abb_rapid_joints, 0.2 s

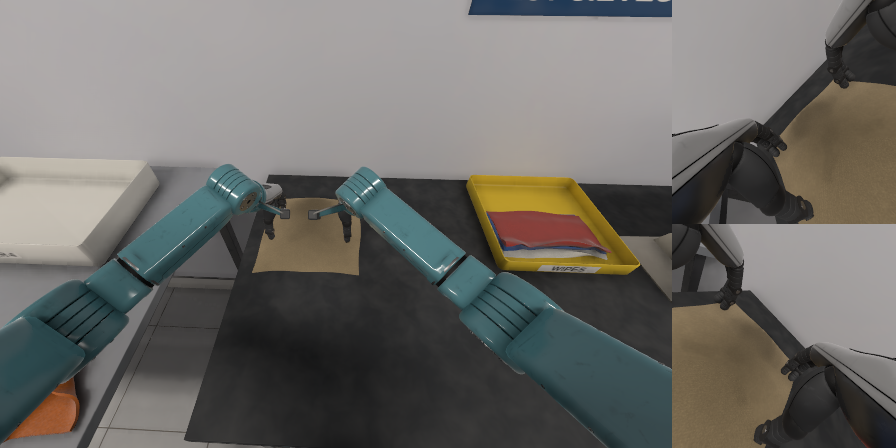R joints 54 0 -47 65 8 -70 42, 623 -24 831, 1 0 -100, 100 4 1, 76, tips 15 1 124, 21 92 126, 4 92 125. L joints 53 20 -47 76 24 -64 33, 630 148 833, 2 -1 -100, -99 12 -2, 76, tips 15 -1 124, 21 -92 125, 4 -93 125. Torso joints 300. Base. Head 0 48. Camera 150 0 1354, 67 0 -74, 0 -100 0
T_ROB_R: MoveAbsJ [54.2,-0.1,-47.2,64.6,7.9,-69.9,42.3], vmax, fine, tool0;
T_ROB_R: g_MoveTo 76.4;
T_ROB_R: Set_thumb [15.2,1.0,124.3];
T_ROB_R: Set_index [21.2,92.4,125.8];
T_ROB_R: Set_middle [3.9,92.4,125.2];
T_ROB_L: MoveAbsJ [52.9,20.3,-47.5,76.0,24.5,-64.5,32.8], vmax, fine, tool0;
T_ROB_L: g_MoveTo 76.0;
T_ROB_L: Set_thumb [14.8,-1.4,124.3];
T_ROB_L: Set_index [21.2,-92.3,125.5];
T_ROB_L: Set_middle [4.1,-92.5,125.0];
Set_torso [300.3];
Set_base [0.0,0.0,0.0];
Set_head [0.0,48.1];

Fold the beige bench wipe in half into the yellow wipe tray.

T_ROB_R: MoveAbsJ [54.4,-1.0,-47.2,60.7,7.6,-66.9,42.1], vmax, fine, tool0;
T_ROB_R: Set_thumb [15.2,1.1,124.3];
T_ROB_R: Set_index [21.2,92.6,125.8];
T_ROB_R: Set_middle [3.9,92.6,125.2];
T_ROB_L: MoveAbsJ [53.2,18.9,-47.9,72.0,24.2,-62.4,31.7], vmax, fine, tool0;
T_ROB_L: Set_thumb [14.9,-1.5,124.4];
T_ROB_L: Set_index [21.1,-92.5,125.4];
T_ROB_L: Set_middle [4.1,-92.7,125.0];
Set_base [0.0,-0.1,0.0];
